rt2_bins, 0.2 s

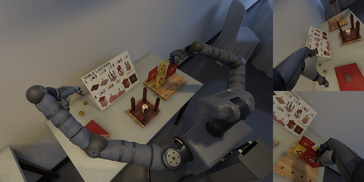R 549 -202 1078, 5 1 -100, 98 21 5, 0, tips 15 38 124, 21 54 125, 4 52 125, -12 51 121, -27 50 109. L 540 490 1146, 0 0 -100, -57 82 0, 96, tips 15 12 123, 21 -106 124, 4 -106 125, -13 -107 122, -28 -104 102. Base. Camera 8 435 1795, 52 -32 -79, -53 -85 0

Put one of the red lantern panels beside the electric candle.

0 110 156 145 128 129 128 255 128 128 128 128 128 128 128 128 128 128 128 128 128 128 128 128 128 128 128 128 128 0 128 128 128 128 128 128 128 128 128 128 128 128 128 128 128 128 128 128
